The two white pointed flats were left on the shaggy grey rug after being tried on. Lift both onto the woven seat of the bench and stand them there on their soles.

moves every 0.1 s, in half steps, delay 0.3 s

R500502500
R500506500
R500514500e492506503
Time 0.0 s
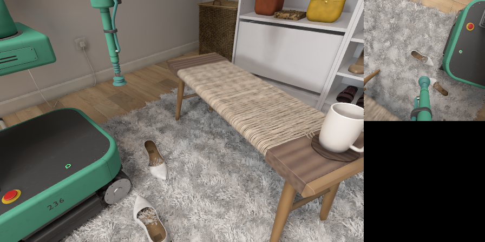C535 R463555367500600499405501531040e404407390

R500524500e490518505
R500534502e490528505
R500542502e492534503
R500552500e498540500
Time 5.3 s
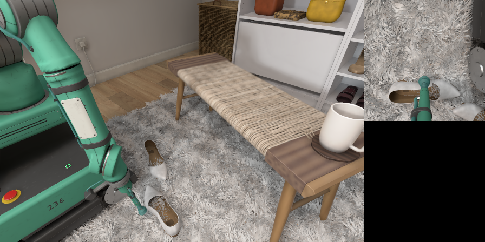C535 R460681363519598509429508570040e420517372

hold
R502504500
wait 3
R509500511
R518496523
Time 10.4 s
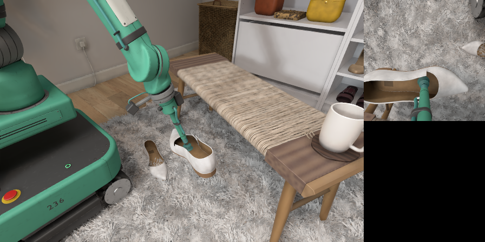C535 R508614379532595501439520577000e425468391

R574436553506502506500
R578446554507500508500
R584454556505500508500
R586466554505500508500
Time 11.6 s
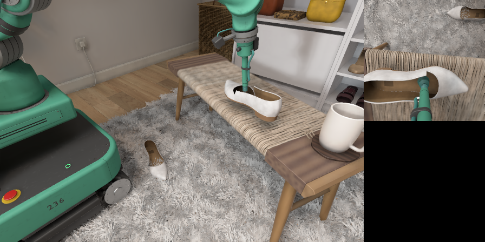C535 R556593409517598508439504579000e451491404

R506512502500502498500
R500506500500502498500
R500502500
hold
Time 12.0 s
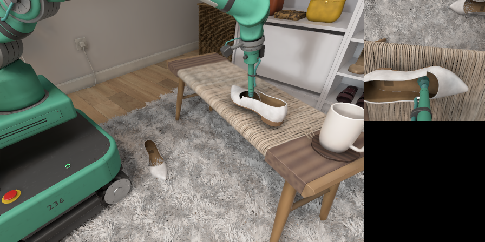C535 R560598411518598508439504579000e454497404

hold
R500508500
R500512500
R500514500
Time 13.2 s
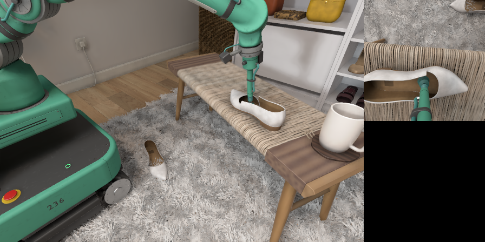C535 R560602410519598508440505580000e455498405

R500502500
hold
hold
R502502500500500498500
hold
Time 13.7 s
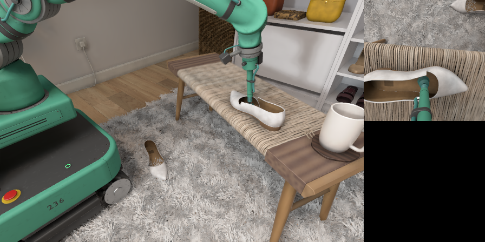C535 R560603410518598508440505580000e455498405

hold
R500504500502500500530
hold
hold
hold
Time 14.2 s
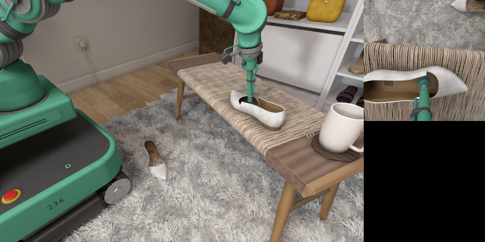C535 R560602410519598508440505579000e455498405

hold
R500504500500500500500
R498494498
R496474498
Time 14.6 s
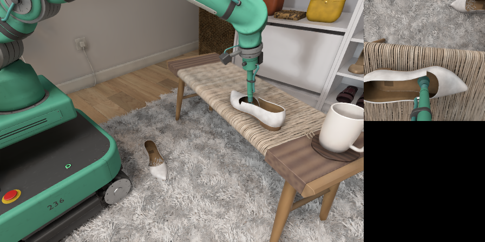C535 R560603411519598508440505580040e455497404

R490456497
R486444495
R469446494500504500500
R443460492502510502500
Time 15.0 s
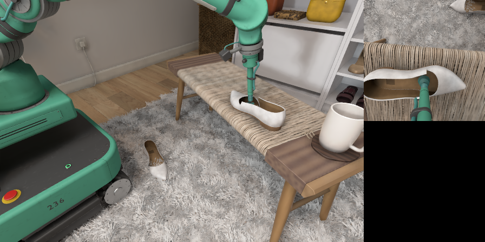C535 R558596410519598508440505580040e453494404

R425474492502514502500
R417494492502516500500
R413510494502520498500
R409530495504524498500
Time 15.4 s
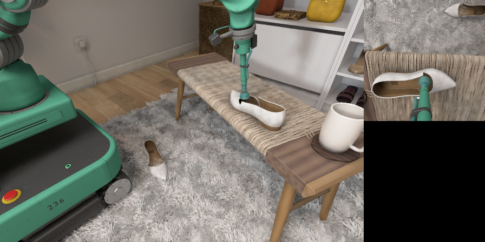C535 R546588408520598508446504584040e443481404

R406546499504528498500
R408564501506532498500
R414572504508532499500
R422582508508534503500
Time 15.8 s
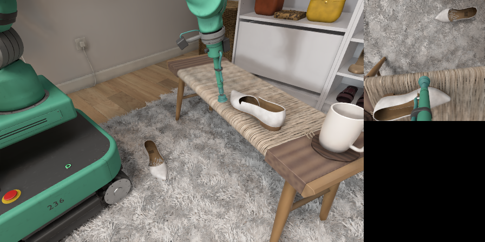C535 R526596407524597506464503593040e430469404

R431586511509534507500
R437592511511534509500
R443592510511536509500
R445594512511536511500
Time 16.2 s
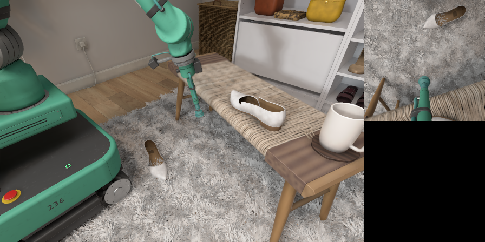C535 R511611409523597506485497599040e427469404

R447594514511534511500
R449594514511534513500
R451594516511532515500
R453596516509530517500
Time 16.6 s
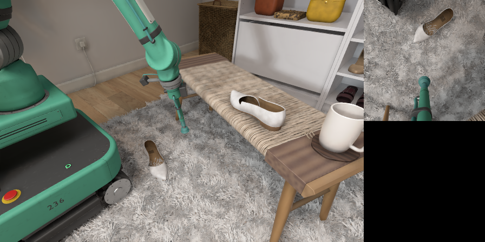C535 R499631412518598509513489599040e433477405

R453598516510530521500
R453598516510530521500
R451598516508526521500
R453596516507522520500
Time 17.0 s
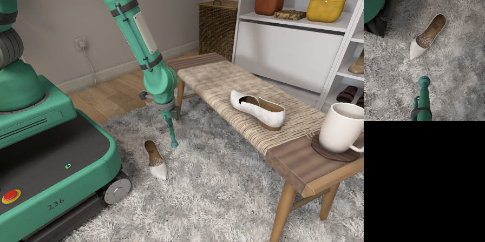C535 R488652415506599513538486592040e443491405

R455592515505520516500
R463580513505516510500
R473566510502512506500
R480552507
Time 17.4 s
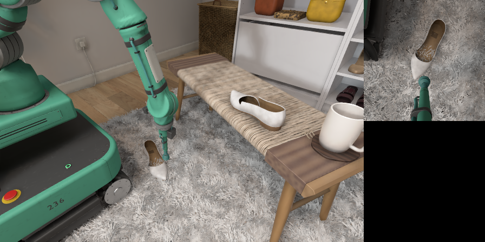C535 R478673418494598518555488582040e452508405

R488540505500502500500
R496522502
hold
hold
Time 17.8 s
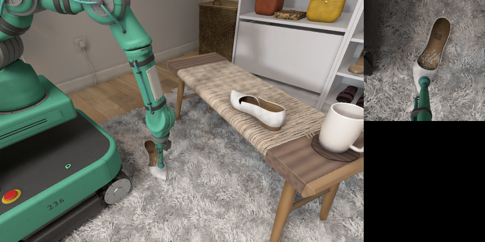C535 R473685420492598519560490579040e454519405

hold
R500502500
R500504500500500500460
R498510500
R496516500
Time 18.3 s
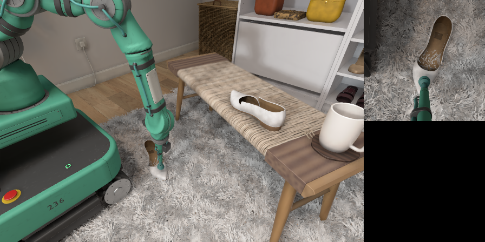C535 R473685420492598519560489579040e454519405

R496518500
R498520500
R498520500
R496520502
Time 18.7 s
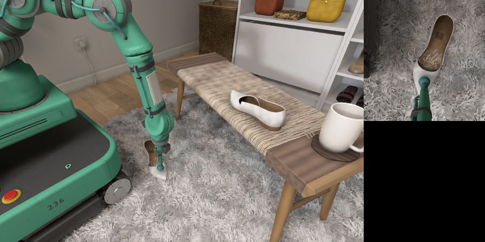C535 R472688420492598519560489579000e454522405

R498516502
R500514502
R500510502
R498510502
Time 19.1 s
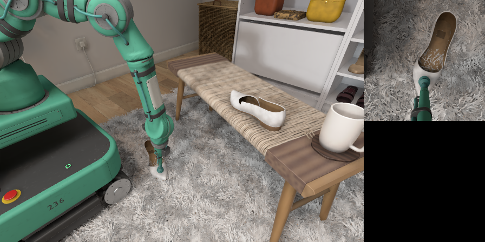C535 R472692420492598519560489579000e455525405

hold
hold
hold
R502486502
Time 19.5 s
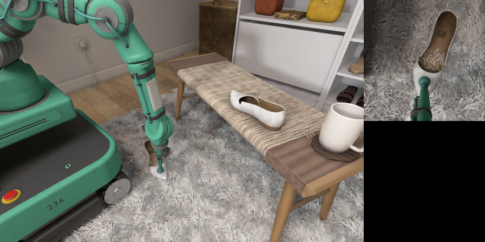C535 R472692421493598520560489579000e454526405

R506462504
R515436507
R523418508502500500500
R527404512500502498500
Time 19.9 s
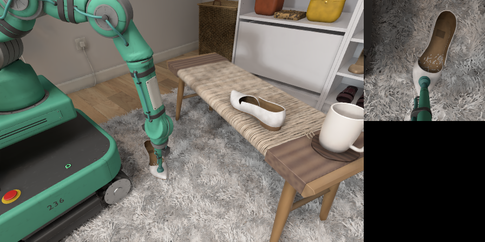C535 R473689421493598519560489579000e454523406

R527398514500502494500
R527396516499502492500
R525398518501502490500
R524398520501502490500
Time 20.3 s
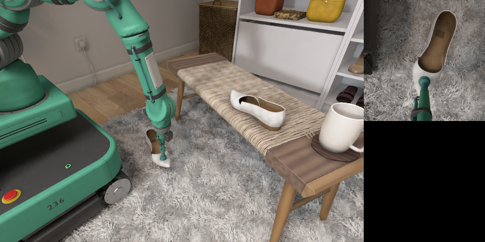C535 R478668424496598518561488579000e449504408

R522396520499502490500
R522396520499502490500
R520398523501502492500
R520398523
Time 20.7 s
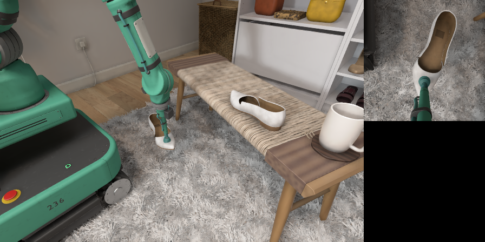C535 R483645428505598517561483578000e438485411

R522398524502500500500
R524400526
R528400528
R532402532502500502500
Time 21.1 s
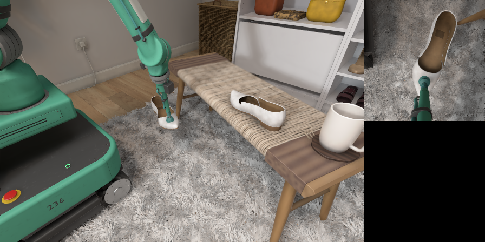C535 R488619433510598517560480577000e426470412

R539406535502500504500
R549412536502500506500
R559420538503498508500
R573434539503498512500
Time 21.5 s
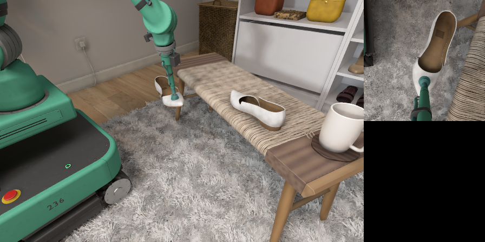C535 R495600439509598518560481577000e418462414

R583450538503498512500
R583472534503498512500
R578486528503498510500
R574498525503500508500
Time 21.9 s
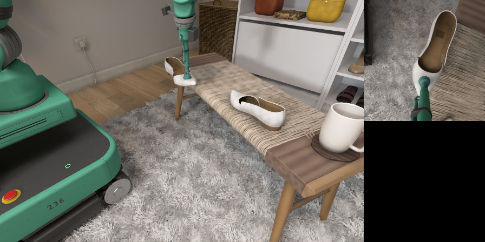C535 R510585448501598518560485578000e426466417

R572506521502500504500
R568514519502498504500
R563520515
R557526512500500502500
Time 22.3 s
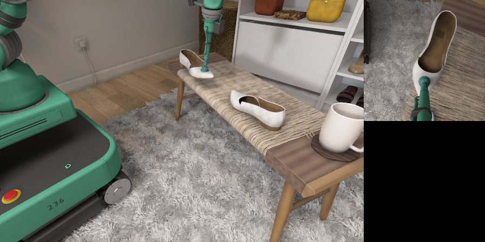C535 R528583453493598519560489579000e442480420

R543528509
R525530506
R512520503
hold
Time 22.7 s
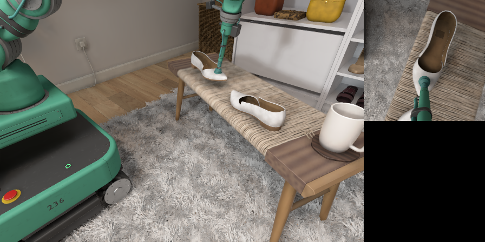C535 R538588456491598518560491579000e453496423

R500502500502500500500
hold
hold
hold
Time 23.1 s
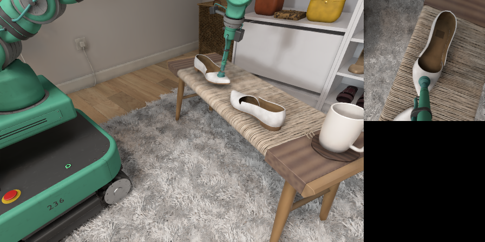C535 R540590456492598519560490579000e454498423

hold
R498502502
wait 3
R500504500
R500508500
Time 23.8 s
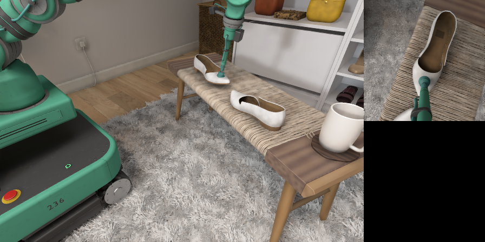C535 R540591456492598519560490579000e454498423

R500512500
R500512500
R498514500
R498514500
R500512500
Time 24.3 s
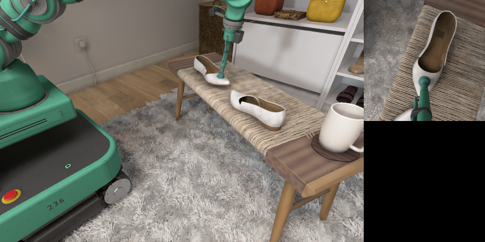C535 R540592456492598519560490579000e454499423

R500512498
R500514498
R500514500
R500500500500500500500
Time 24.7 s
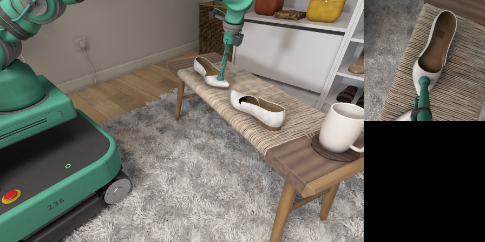C535 R540595456492598520560489579000e454500422

hold
hold
hold
hold
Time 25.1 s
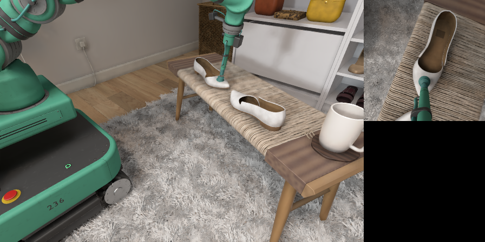C535 R540595456492598520560489579000e454499422

hold
R500502500498500500530
hold
hold
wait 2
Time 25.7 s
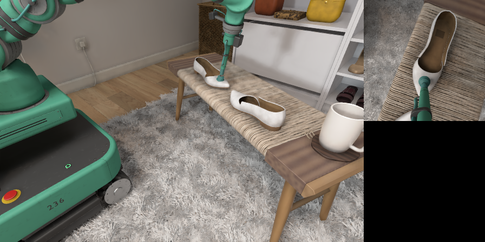C535 R540595456492598520560489579000e454500423

hold
R500492498
R500476496
R497456492500502498500
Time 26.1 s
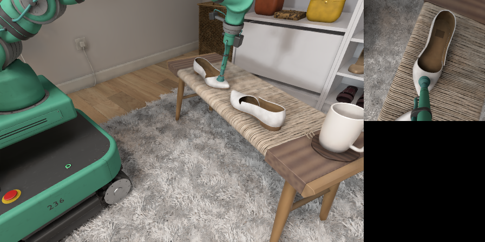C535 R540595456492598519560489579040e454500423

R493436486500502494500
R489430485499502490500
R481438485501502486500
R475446488501502484500
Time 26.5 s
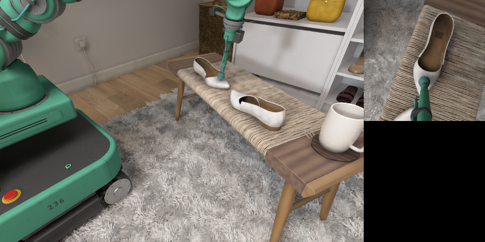C535 R540588455493598519561489579040e451494421

R471448488499504484500
R467452490499504482500
R461454491499504482500
R459456491501504482500
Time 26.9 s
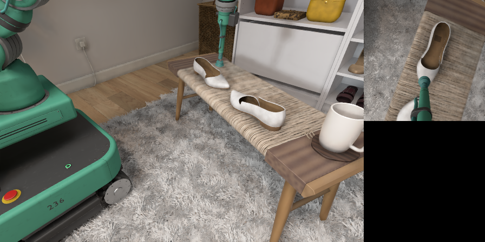C535 R536574452505598520560482578040e439476419

R461460491501502486500
R465468493499502490500
R471478494498502494500
R482488497
